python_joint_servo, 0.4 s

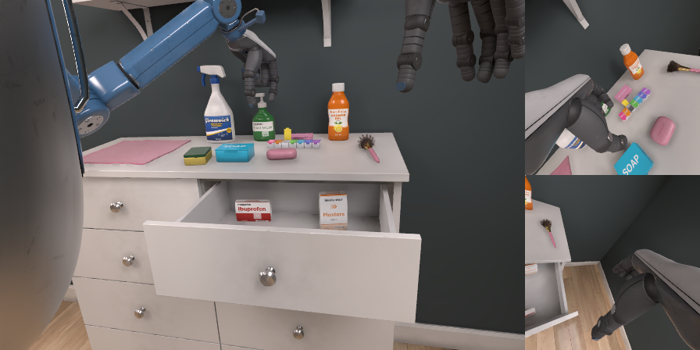R joints 99 25 -91 115 -119 89 -90, 674 36 410, 0 0 -100, 100 0 0, 136, tips 21 -15 175, 30 148 177, 6 149 178, -18 150 173, -40 147 146. L joints 25 58 0 104 42 -92 33, 705 621 339, -1 -1 -100, -90 -43 2, 52, tips 21 -15 177, 21 -115 178, 9 -62 105, -14 -57 94, -30 -55 85. Torso joints 421. Camera 167 -298 454, 47 83 -32, 86 -51 -7
right.servo_j([1.728, 0.436, -1.585, 1.999, -2.069, 1.557, -1.572])
right.gripper.move(0.136)
right.move_thumb(0.021, -0.015, 0.175)
right.move_index(0.030, 0.148, 0.177)
right.move_middle(0.006, 0.149, 0.178)
right.move_ring(-0.018, 0.150, 0.173)
right.move_little(-0.040, 0.147, 0.146)
left.servo_j([0.436, 1.004, -0.004, 1.818, 0.739, -1.603, 0.580])
left.gripper.move(0.052)
left.move_thumb(0.021, -0.015, 0.177)
left.move_index(0.021, -0.115, 0.178)
left.move_middle(0.009, -0.062, 0.105)
left.move_ring(-0.014, -0.057, 0.094)
left.move_little(-0.030, -0.055, 0.085)
torso.move(0.421)

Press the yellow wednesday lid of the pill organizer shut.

right.servo_j([1.728, 0.435, -1.584, 1.998, -2.069, 1.557, -1.571])
left.servo_j([0.557, 0.881, -0.159, 1.652, 0.494, -1.580, 0.734])
left.gripper.move(0.049)
left.move_thumb(0.021, -0.019, 0.177)
left.move_index(0.021, -0.114, 0.178)
left.move_middle(0.009, -0.062, 0.106)
left.move_ring(-0.015, -0.057, 0.094)
left.move_little(-0.029, -0.055, 0.085)
